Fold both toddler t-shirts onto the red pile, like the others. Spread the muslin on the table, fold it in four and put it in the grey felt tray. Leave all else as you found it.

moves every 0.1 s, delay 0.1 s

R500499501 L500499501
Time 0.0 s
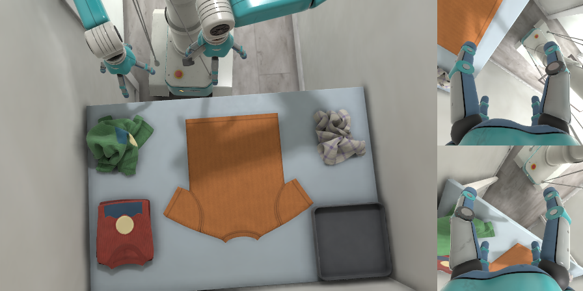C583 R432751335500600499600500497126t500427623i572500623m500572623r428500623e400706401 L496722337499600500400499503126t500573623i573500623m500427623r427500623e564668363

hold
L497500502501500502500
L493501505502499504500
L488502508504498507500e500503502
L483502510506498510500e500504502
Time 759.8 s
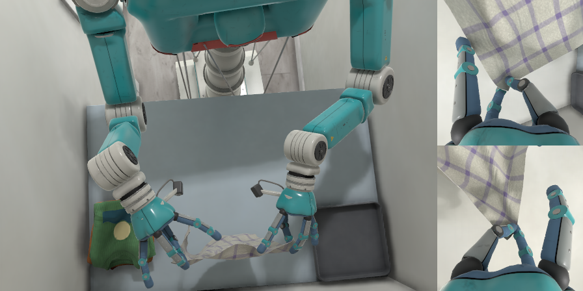C583 R483671216556521420507402480000t500506620i576500621m500509627r425500622e440721296 L538695219489525404450582527000t500497622i581500620m500491626r425500622e593713314

R500510494499504501500 L506493495499499489500
R501511494499504501500 L506492495498500489500
R500511493499504501500 L505492495498500489500
R500510493499504501500 L505492495498499490500
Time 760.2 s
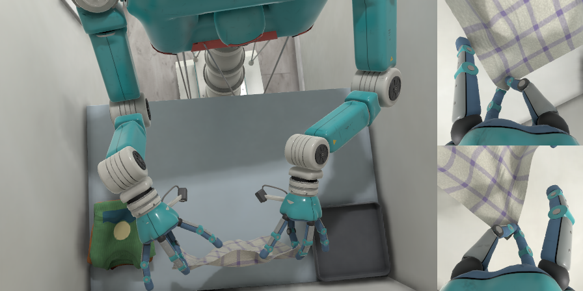C583 R482676213550521416508402481000t500506620i576500621m500510627r425500622e442723299 L541692216494524403464590525000t500497622i581500620m500491626r425500622e594708311

R500511494500504501500 L505492495499499490500
R500511494500504501500 L504491495499499489500
R500511494499504501500 L504491495498499489500
R500511493499504501500 L504492495498499490500
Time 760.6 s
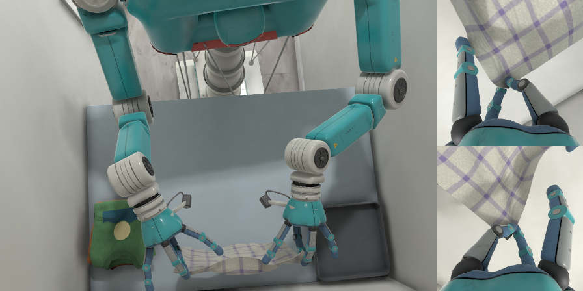C583 R482682209545521413508402481000t500506620i576500621m500510627r425500622e443725301 L543690213499522403479595522000t500496621i581500620m500491626r425500622e595704308

R501510494499504501500 L504492495499499490500t500471471
R501509496499503501500 L503492496499499491500
R500506497500502501500 L502493497499500493500
R500504498500502501500 L501495499499500496500
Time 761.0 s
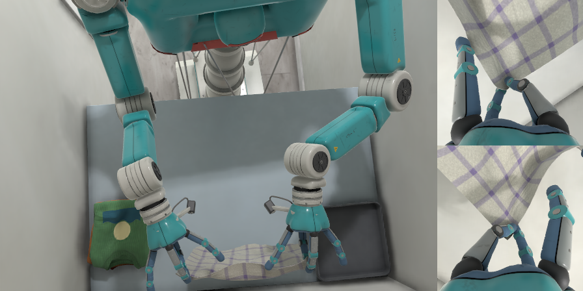C583 R483686207541521411509402481000t500506620i576500621m500510627r425500622e445726303 L544687211503521402490597521000t500496621i581500620m500491626r425500622e595701307

L500497500500500498500
hold
R499498501
hold
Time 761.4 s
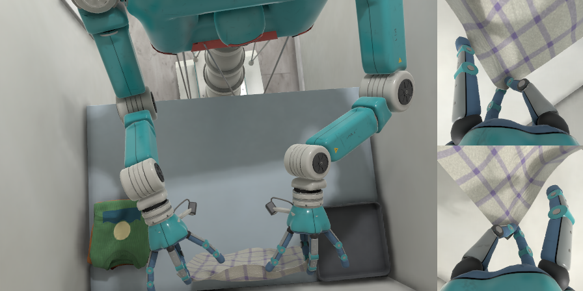C583 R483687206540521411509402481000t500506620i576500621m500510627r425500622e445726303 L544687211504521402493598521000t500496621i581500620m500491626r425500622e595700306

hold
hold
hold
hold
